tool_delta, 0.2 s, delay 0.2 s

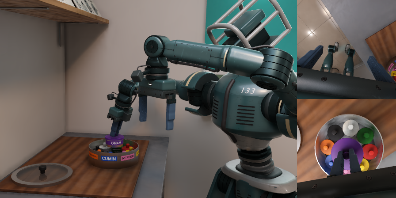R -135 367 1381, -26 95 15, 52 1 85, 14. L 26 208 923, 0 100 0, -61 0 80, 110. Base. Camera 1361, 0 15 99, 100 -3 0

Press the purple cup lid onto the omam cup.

R486500550500499500486 L500500500 B500500500
